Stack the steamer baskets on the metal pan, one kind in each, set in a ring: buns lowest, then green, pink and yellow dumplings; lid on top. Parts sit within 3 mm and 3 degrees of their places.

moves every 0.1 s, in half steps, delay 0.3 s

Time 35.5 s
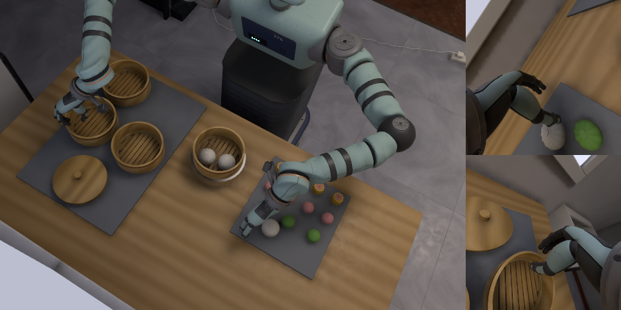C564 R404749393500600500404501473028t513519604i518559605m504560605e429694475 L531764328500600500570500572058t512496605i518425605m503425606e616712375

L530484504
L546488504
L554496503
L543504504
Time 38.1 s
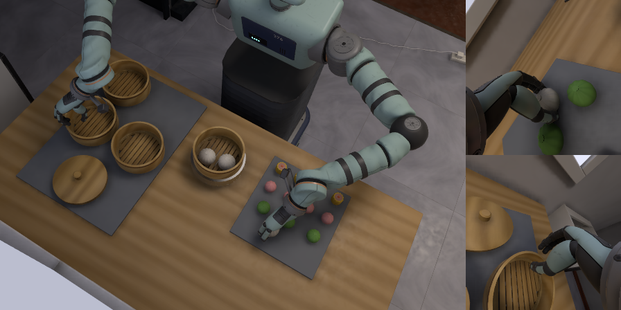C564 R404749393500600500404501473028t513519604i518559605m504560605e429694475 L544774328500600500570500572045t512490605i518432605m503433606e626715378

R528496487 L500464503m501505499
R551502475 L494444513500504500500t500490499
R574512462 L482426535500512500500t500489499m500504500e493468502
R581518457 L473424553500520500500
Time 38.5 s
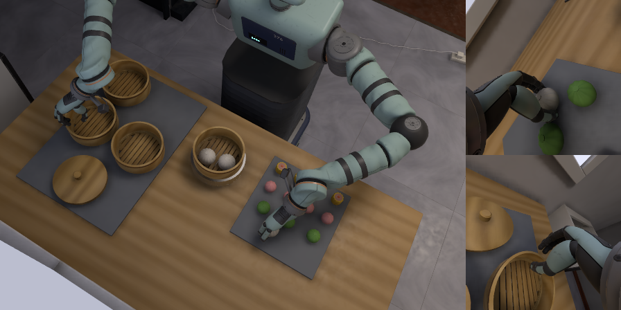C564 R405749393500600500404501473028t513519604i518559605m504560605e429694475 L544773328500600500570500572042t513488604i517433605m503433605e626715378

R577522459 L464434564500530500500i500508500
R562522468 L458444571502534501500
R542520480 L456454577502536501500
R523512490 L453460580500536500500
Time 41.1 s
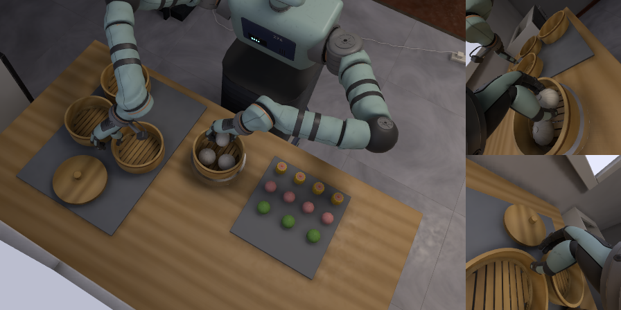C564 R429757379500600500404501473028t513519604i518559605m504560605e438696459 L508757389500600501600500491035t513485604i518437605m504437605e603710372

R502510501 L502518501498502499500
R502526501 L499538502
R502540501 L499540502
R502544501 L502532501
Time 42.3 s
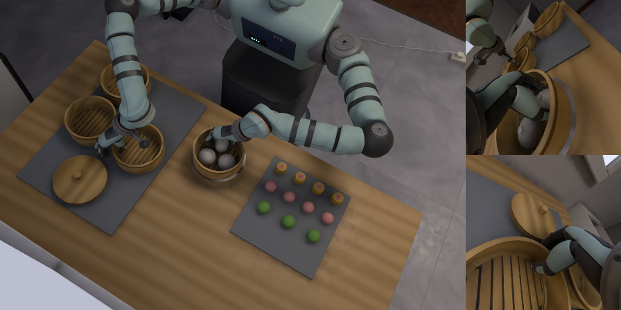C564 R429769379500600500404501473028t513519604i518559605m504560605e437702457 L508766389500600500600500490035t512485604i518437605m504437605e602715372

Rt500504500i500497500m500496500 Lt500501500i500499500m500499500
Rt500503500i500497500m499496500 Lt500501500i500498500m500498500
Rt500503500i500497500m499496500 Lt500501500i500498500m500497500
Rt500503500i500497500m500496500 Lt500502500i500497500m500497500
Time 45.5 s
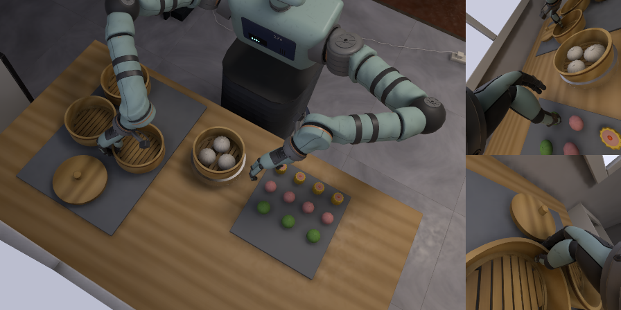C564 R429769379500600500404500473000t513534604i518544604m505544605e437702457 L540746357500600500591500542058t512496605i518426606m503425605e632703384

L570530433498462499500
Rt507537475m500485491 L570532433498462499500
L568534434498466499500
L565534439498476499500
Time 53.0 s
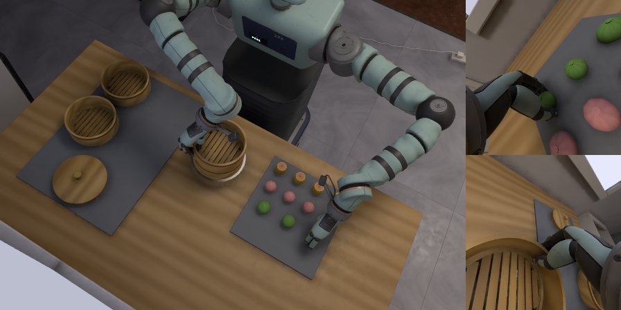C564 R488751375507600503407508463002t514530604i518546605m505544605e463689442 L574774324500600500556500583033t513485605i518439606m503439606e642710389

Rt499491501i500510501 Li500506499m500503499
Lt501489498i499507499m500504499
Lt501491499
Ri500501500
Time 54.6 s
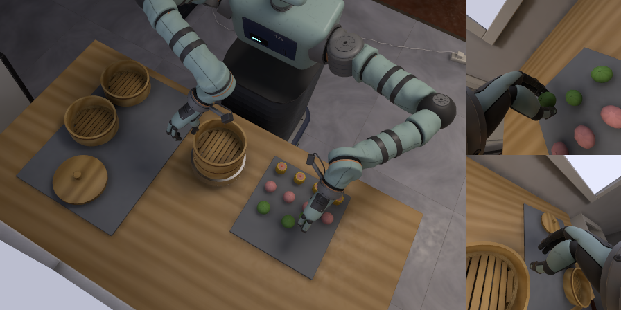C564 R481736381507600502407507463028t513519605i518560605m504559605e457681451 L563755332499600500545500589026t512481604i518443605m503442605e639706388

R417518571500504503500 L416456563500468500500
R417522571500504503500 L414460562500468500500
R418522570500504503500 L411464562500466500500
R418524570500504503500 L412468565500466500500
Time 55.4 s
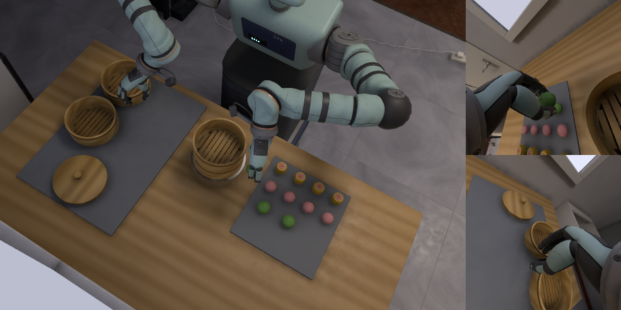C564 R443743411503600500405503468028t513519605i518560605m504559605e431684484 L525737358499600500497500600025t512481604i518443605m503442605e600689379

R426530563500504503500 L423512556500480500500
R432528558 L443534542500488503500
R447524547500502503500 L470546525500494503500
R465518531 L491542508
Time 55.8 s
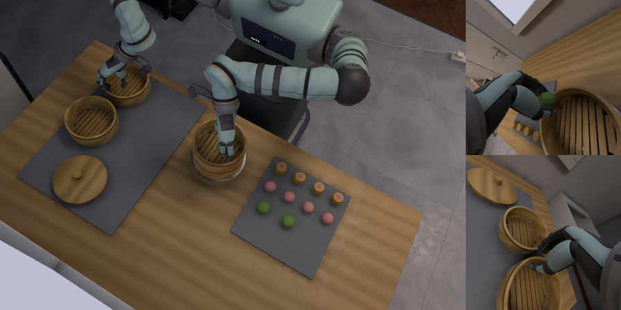C564 R426750426502600499404501471028t513519605i518560605m504559605e424691503 L505734372500600500475500597025t512481604i518443605m503442605e573679388

R482510519 L502528501t502492498m500503500
L504510501t502493499i499505499m500502500
hold
hold
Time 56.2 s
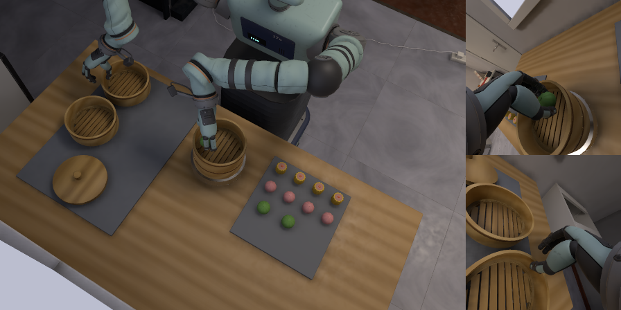C564 R413756436501600499404500473028t513519605i518560605m504559605e423698516 L496743378500600500469500595025t512481604i518443605m503442605e562682391

hold
hold
hold
L506498499t500494499
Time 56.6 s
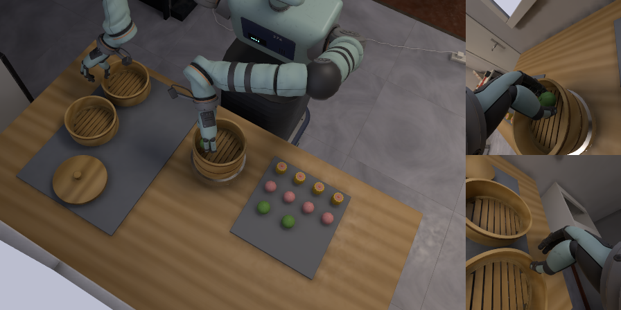C564 R412757437500600499404500473028t513519605i518560605m504559605e423698517 L496745378500600500469500595026t514481605i517442606m503443605e562683391

R506496499 L507498498
Li500505499m500501500
hold
hold
L503518503t500494499
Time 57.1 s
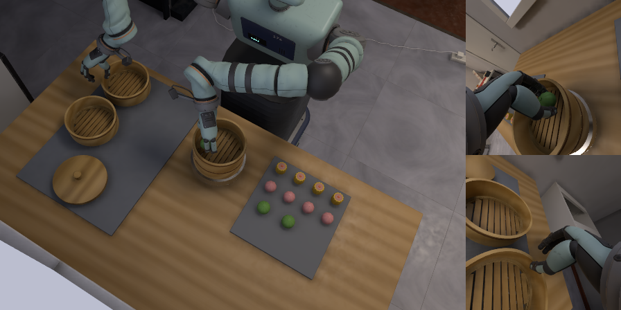C564 R412757437500600499404500473028t513519605i518560605m504559605e423698517 L497745377500600500469500595026t513482605i517442606m503443605e562683390

L504538501e491530485
L503540500i500504499e491536482
L503532500e490526490
L503518503
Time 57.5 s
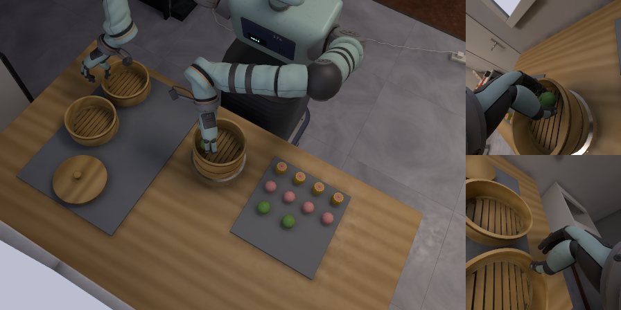C564 R412757437500600499404500473028t513519605i518560605m504559605e423698517 L497747377500600500469500595027t513482605i517442606m503442606e562684390

hold
hold
Lt500493499i500506499m500502499
Lt500495499i500504499
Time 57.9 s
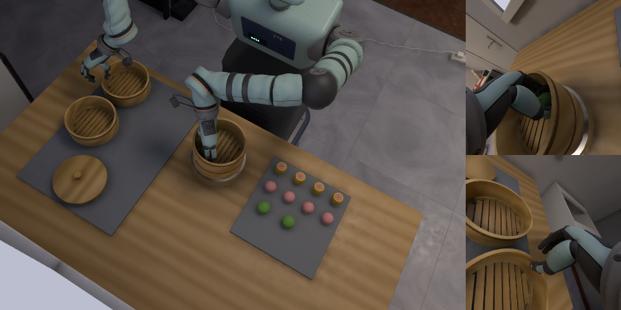C564 R412757437500600499404500473028t513519605i518560605m504559605e423697517 L497754377500600500469500595027t513482605i518442606m503442606e561688388

Lt500498500i500501500m500501500
Lt500501500i500499500m500499500
Lt500501500i500498500m500498500
Lt500502500i500497500m500497500
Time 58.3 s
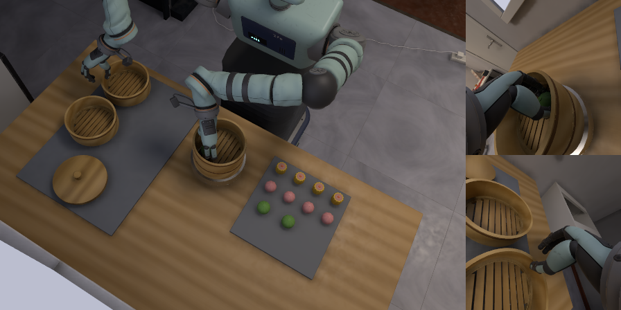C564 R412757437500600499404500473028t513519605i518560605m504559605e423697517 L497754377500600500469500595027t513482605i518442606m503442605e561688388

L503498500t500502500i500497500m500497500
Lt500505500i500493500m500494500
Lt500509500i500489500m500492500
Lt500507500i500489500m500493500
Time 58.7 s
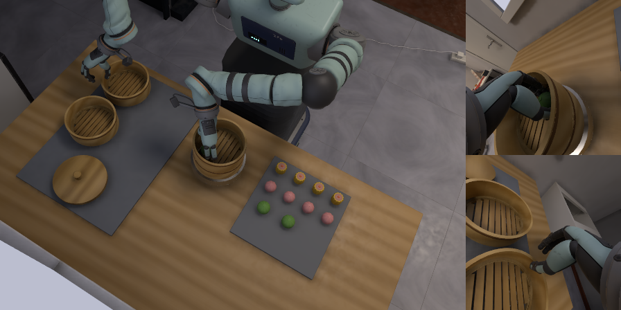C564 R412757437500600499404500473028t513519605i518560605m504559605e423697517 L497754377500600500469500595032t513484605i518440605m503440605e561688388

Lt500502500i500492500m500494500
L502494501i500497500
L502474501i500502500
L504446501i500504500m501500500
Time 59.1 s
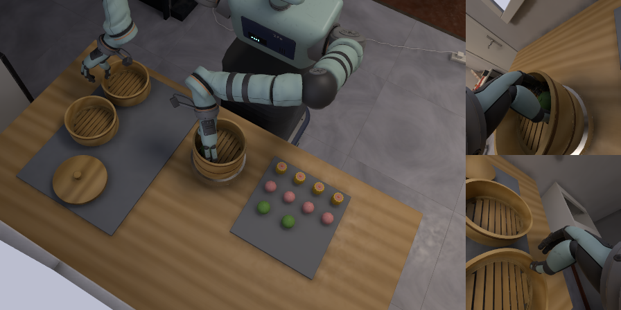C564 R412757437500600499404500473028t513519605i518560605m504559605e423697517 L497754377500600500469500595048t513492605i518429606m503433605e561688388

L507418498500502500500m500501500
L513406493500504500500
L536424478500512500500m500501500
L561452459500522500500e577504465
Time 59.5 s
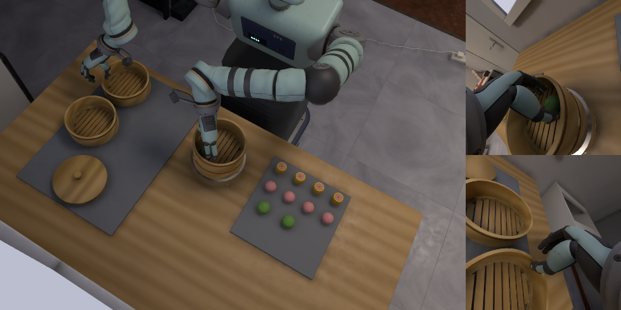C564 R412757437500600499404500473028t513519605i518560605m504559605e423697517 L497746377500600500469500595048t513490605i518430606m504430605e562685389

L578484445498530499500e600528450
L583510439498534499500e608546449
L583526441500536500500e609560454
L581534445500538500500e613566465
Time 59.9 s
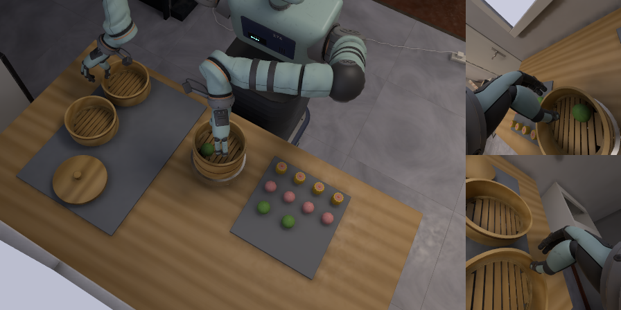C564 R412757437500600499404500473028t513519605i518560605m504559605e423697517 L506733371500600500481500598047t513490605i518431606m504431605e574680387

L580538446500538500500e609570477
R502496501 L578544445500536500500e604570489
L577546446500536500500e597556504
L576550448500538500500
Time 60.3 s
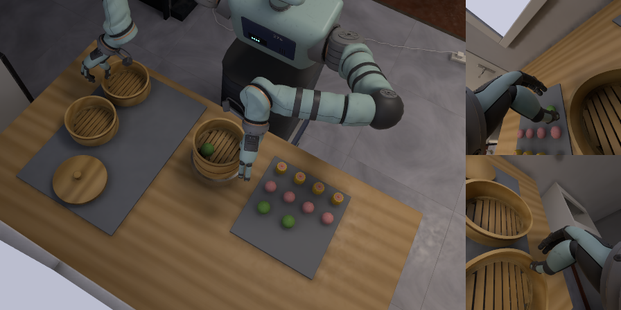C564 R412757437500600499404500473028t513519605i518560605m504559605e423698517 L524739357500600500510500600047t513490605i518431606m504431605e599691378

L574550449500538500500
L573552451500536500500
L569552453500530500500
L561550457500522500500
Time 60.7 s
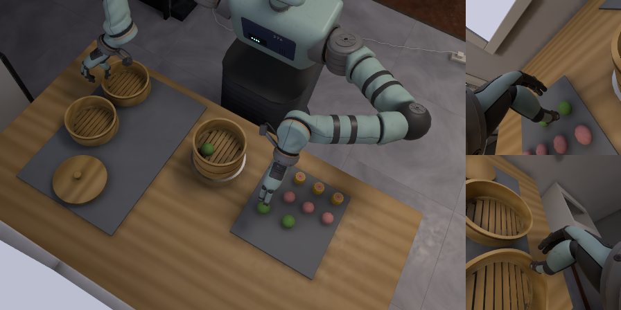C564 R412757436500600499404500473028t513519605i518560605m504559605e423698517 L541751345500600500537500593047t513490605i518431606m504431605e622704379

L545540470500512500500
L528526481500506500500
L515510491
hold
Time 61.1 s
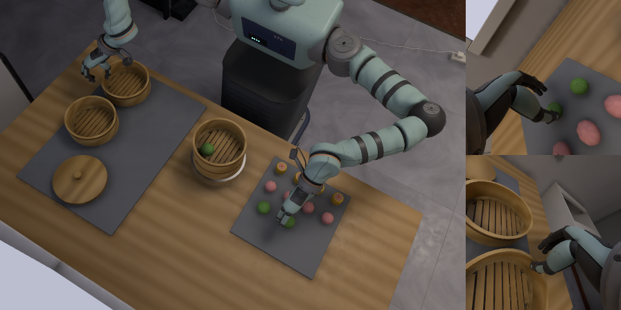C564 R412757437500600499404500473028t513519605i518560605m504559605e423698517 L555762335500600500555500584047t513490605i518431606m504431605e635709384

hold
hold
L499498502
L499502502t500502500i500498500m500498500
L499518502
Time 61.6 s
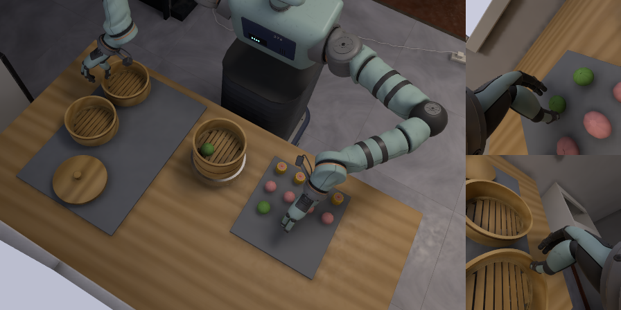C564 R412757437500600499404500473028t513519605i518560605m504559605e423698517 L557765333500600500556500583047t513490605i518431606m504431605e637710385

L497534503497498500500
L499536502
L500530503
L500516503
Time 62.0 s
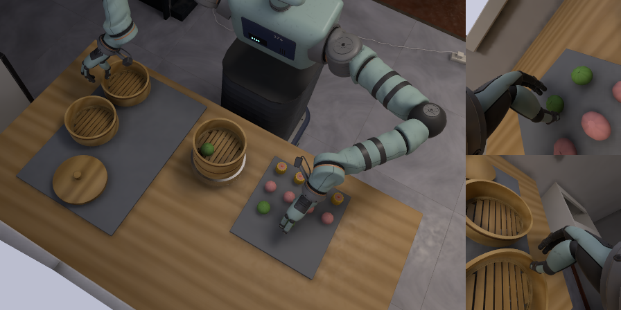C564 R412757437500600499404500473028t513519605i518560605m504559605e423698517 L557768333500600500556500583049t512492605i518430606m504429605e637711385

L500502503
hold
hold
hold
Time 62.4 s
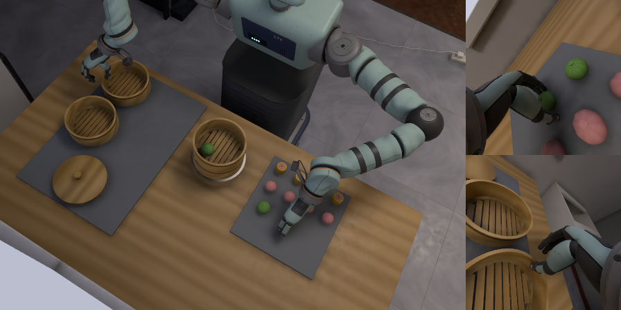C564 R412757436500600499404500473028t513519605i518560605m504559605e423698517 L557774333500600499556501583050t512492605i518429606m504429605e636714384

hold
hold
L499496502
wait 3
Lt500496500i500505500m500506500
Lt500490500i500511500m500511500
L500498503t500490500i500511500m500512500
Lt500490500i500506500m500505500
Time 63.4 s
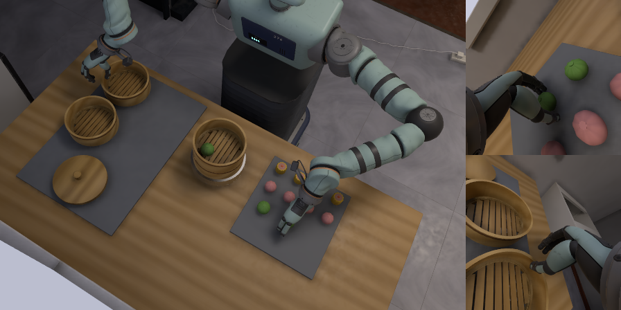C564 R412757436500600499404500473028t513519605i518560605m504559605e423698517 L556774333500600499556501583050t512492605i518430606m504429605e636714384

Lt500500499
Lt501496499i500503499m500501499
Lt501492498i500506498m500503498
Lt501489498i500507498m500504499
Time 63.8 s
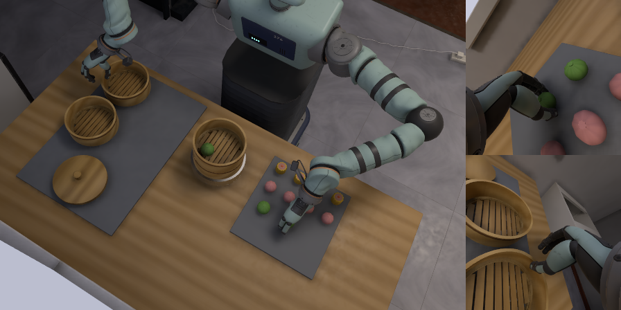C564 R412757437500600499404500473028t513519605i518560605m504559605e423698517 L556774334500600499556501583033t512485605i518439606m504439606e636714384

L500484503t501493499i500504500m500502500
L500464503t501493499i500504500m500503500
L490444512500502500500
L472428529500506500500t500492499i499506499m500504499
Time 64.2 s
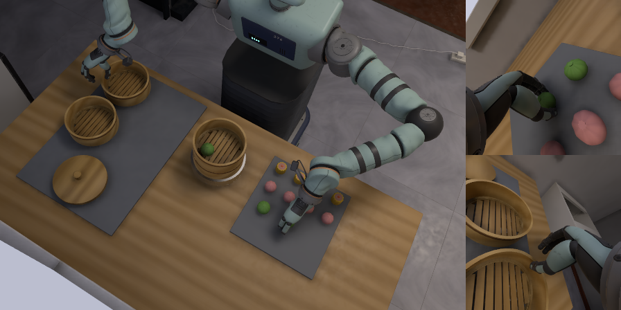C564 R412757436500600499404500473028t513519605i518560605m504559605e423698517 L556774334500600499556500583030t513483604i518441605m504440605e636714384

L455422543500510500500e478476495
L446426551500514500500e473478489
L442432556500516500500t501491498e467480486
L439438559502516501500t501492499
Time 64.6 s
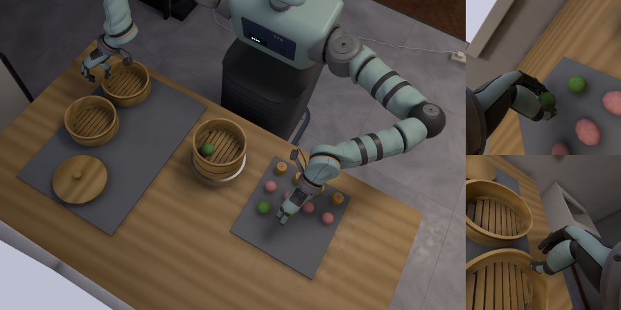C564 R412757436500600499404500473028t513519605i518560605m504559605e423698517 L552761338500600499558501581029t513483604i518442605m504441605e636710384

L437442559503518500500t501491498i500506498
L434444562500518500500t501490498i500507498m500504499
L433448564500516500500
L430454564500516500500t501491499i500506499
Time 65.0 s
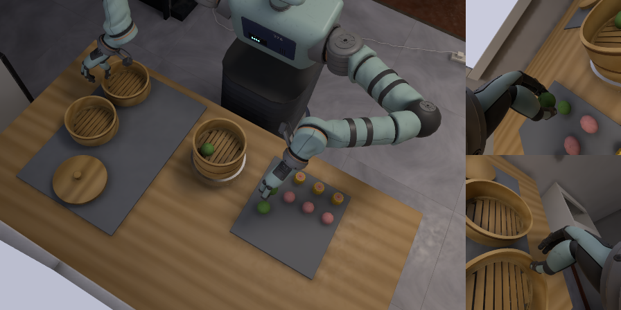C564 R412757436500600499404500473028t513519605i518560605m504559605e423698517 L539747350500600499567501574028t513482604i517442605m504441605e629705382

L429464566500516500500t501490498
L430478567502516501500
L441502557502512501500t500489498i500508498m500504499
L461530538
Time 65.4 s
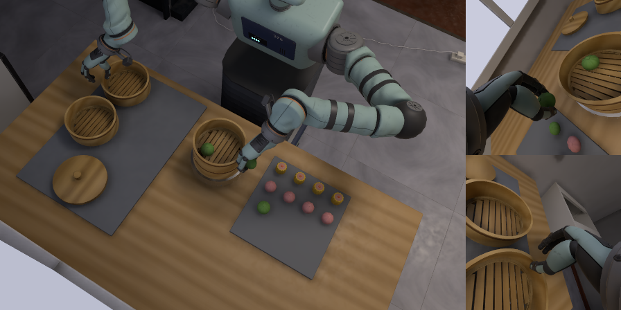C564 R412757437500600499404500473028t513519605i518560605m504559605e423698517 L523737363500600499576500565026t513481604i518443605m504442605e617701378

L481544521499502502500t500491498i500507498
L494540508t501492499i500505499
L500524503t501493499m500503500
L504510501
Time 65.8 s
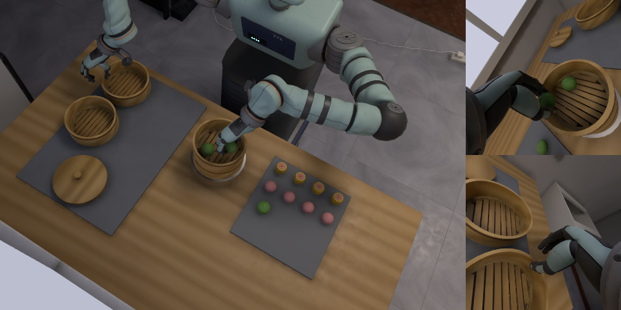C564 R412757437500600499404500473028t513519605i518560605m504559605e423698517 L511740374500600499580500559025t512481604i518443605m503443605e605700375

hold
L502496501
Li499504499m500502499
L502508501t501494499
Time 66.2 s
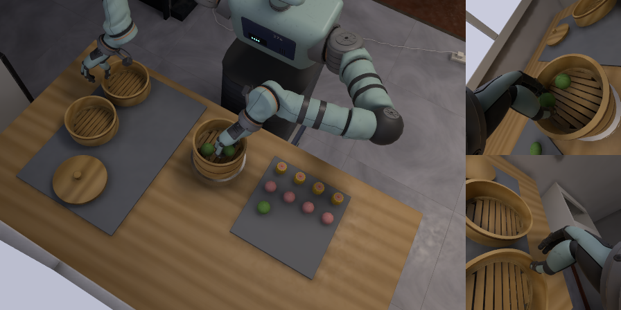C564 R412757437500600499404500473028t513519605i518560605m504559605e423698517 L511745374500600499581501559026t512481604i518443605m503443606e604703374

L503528500503502500500
L504538501
L504534501t501492499i500505499
L502524501
Lm500503499
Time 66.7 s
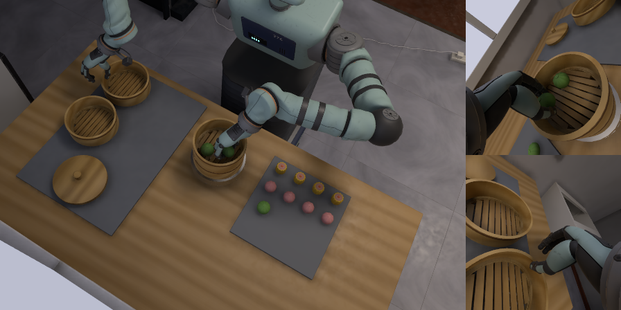C564 R412757437500600499404500473028t513519605i518560605m504559605e423698517 L511748374500600500581500558026t512482605i517443605m503443605e604705374

L503500503
hold
Lt500494499i500504499m500502499
Lt500495499
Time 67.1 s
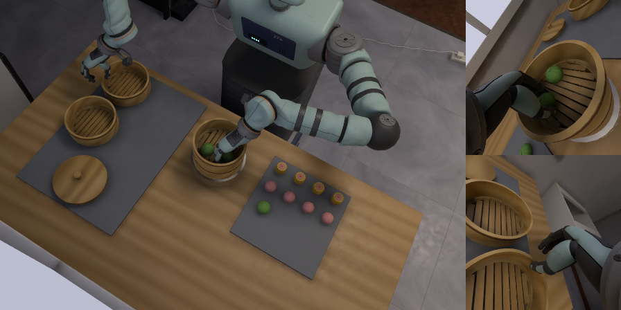C564 R412757437500600499404500473028t513519605i518560605m504559605e423698517 L511754374500600500581500558026t513481605i518443605m503443605e604708373

hold
L503498500t500494499
Lt501492498
Li500505499
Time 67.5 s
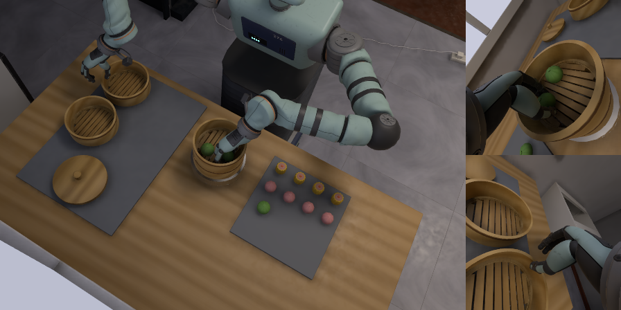C564 R412757437500600499404500473028t513519605i518560605m504559605e423698517 L511754374500600500581500558026t512482605i518443605m503443605e604708373

hold
Lt500492499
Lt500494499i500504499
Lt500498500i500501500m500501500
Lt500501500i500499500m500499500
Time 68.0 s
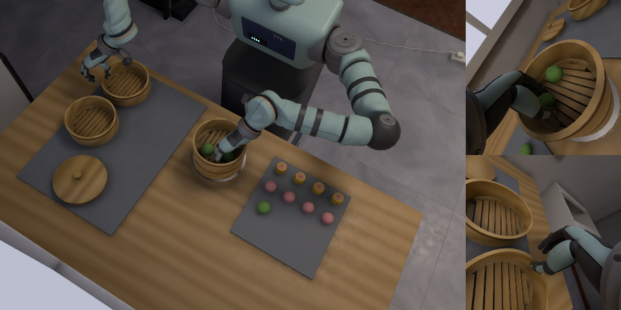C564 R412757437500600499404500473028t513519605i518560605m504559605e423698517 L511754374500600500581500558026t513482604i518443605m503442605e604708373

Lt500501500i500498500m500498500
Lt500502500i500498500m500498500
Lt500502500i500497500m500497500
Lt501506500i500492500m500494500
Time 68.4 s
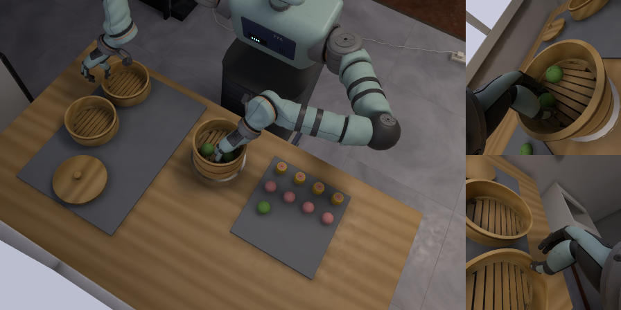C564 R412757437500600499404500473028t513519605i518560605m504559605e423698517 L511754374500600500581500558028t512483605i518443605m503442605e604708373

Lt501509500i500488500m500492500
Li500488500m500493500
Lt500502500i499491500
L502494501i499496500m500497500
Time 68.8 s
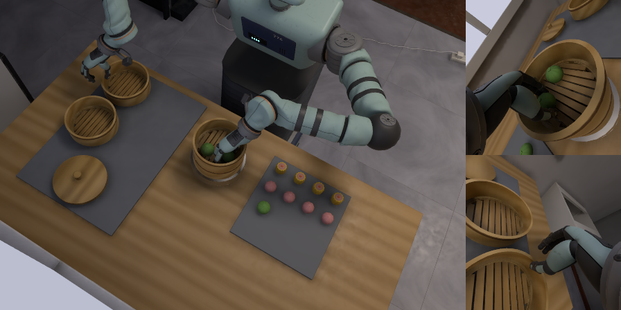C564 R412757437500600499404500473028t513519605i518560605m504559605e423698517 L511754374500600500581500558034t512486605i518439605m503438605e604708373

L502476501t500498500i500502500e497484503
L503452500i500504500m500499500
L504426501
L508414496i500502500m500501500
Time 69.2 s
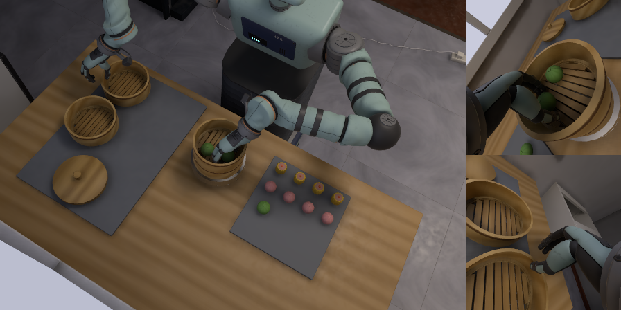C564 R412757437500600499404500473028t513519605i518560605m504559605e423698517 L511754374500600500581500558049t513491605i517427605m503432605e604708373

L523434478500496500500
L540464457500494500500
L554498443500492500500
L563526435500490500500
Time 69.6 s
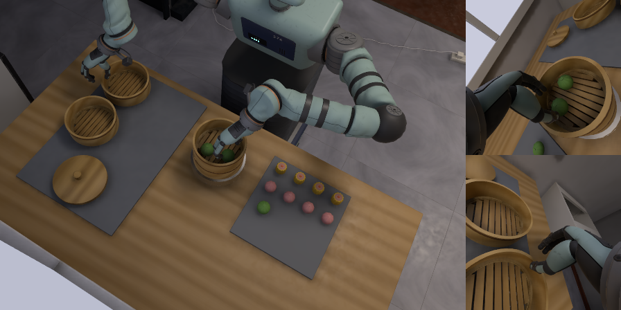C564 R412757437500600499404500473028t513519605i518560605m504559605e423698517 L512740373500600500581500558047t513490605i517431605m503431605e605700375

L563544435500490500500
L557552438500490500500
L554560443500488500500
L553566447498488499500
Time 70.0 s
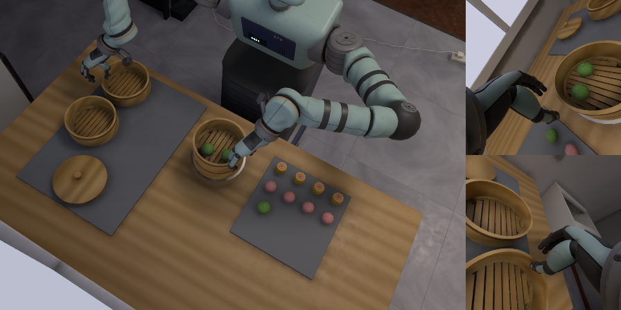C564 R412757437500600499404500473028t513519605i518560605m504559605e423698517 L522739362500600501578500563046t513490605i518431605m503432605e615702377

L544568456498492499500
L533564465500494500500
L521550481500496500500
L511534493
